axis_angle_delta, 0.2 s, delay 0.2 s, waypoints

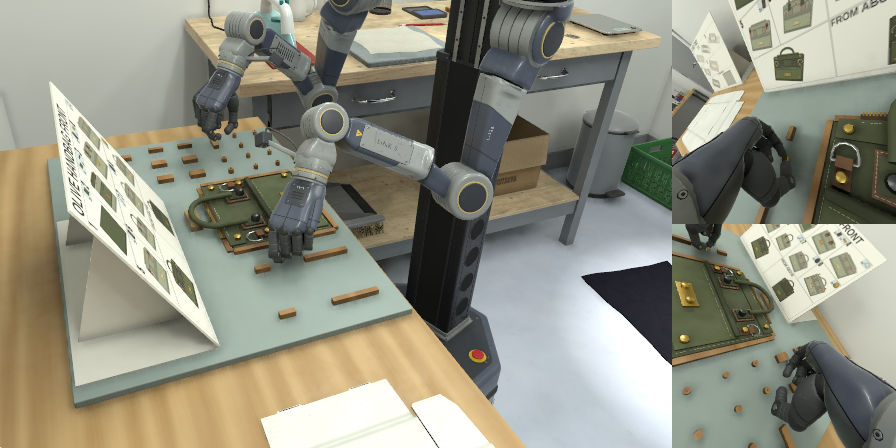R 405 -276 70, 0 -1 -100, 97 26 -1, 7, tips 18 31 107, 18 62 108, 7 44 74, -10 40 66, -21 39 60. L 539 95 20, 3 1 -100, -91 -42 -3, 1, tips 18 -34 106, 18 -56 108, 7 -44 64, -10 -41 57, -22 -41 52. Base. Camera 1077 736 640, -60 -58 -55, -72 70 4

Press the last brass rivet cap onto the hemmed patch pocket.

right position: 0.0 0.0 0.0; rotation: -0.03 -0.14 0.99 0.4; gripper: 0.7; thumb: 0.0 -0.1 0.0; index: 0.0 -0.1 0.0; middle: 0.0 0.0 0.0; ring: 0.0 0.0 -0.1; little: 0.0 0.0 0.0
left position: -5.1 -1.8 1.1; rotation: -0.02 0.07 -1.00 13.4; gripper: 0.0; thumb: 0.2 -1.4 -0.8; index: 0.3 1.3 -0.9; middle: 0.0 -0.1 -0.1; ring: 0.0 -0.1 -0.1; little: 0.0 0.0 0.0
base: 0.0 0.1 0.0
